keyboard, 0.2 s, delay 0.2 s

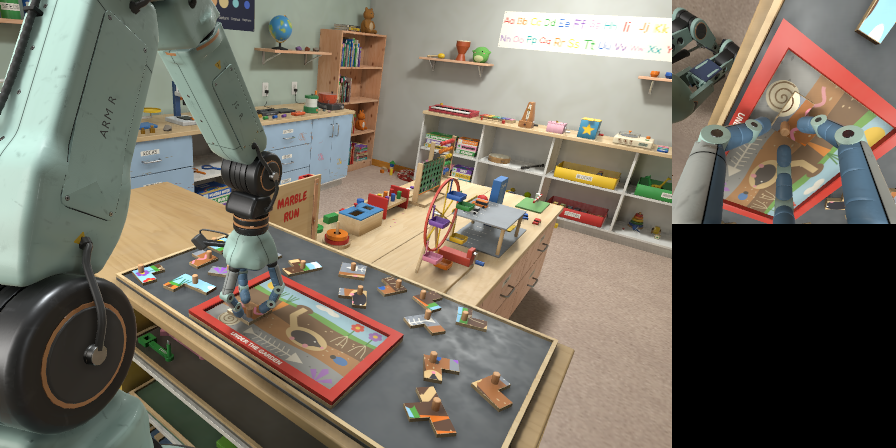R -119 460 687, 0 100 -1, 56 1 83, 34, tips 0 -25 146, 22 13 146, -21 13 146. Base. Camera 511, 3 39 92, 100 -8 0

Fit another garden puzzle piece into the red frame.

> a28 r5 w24 e1
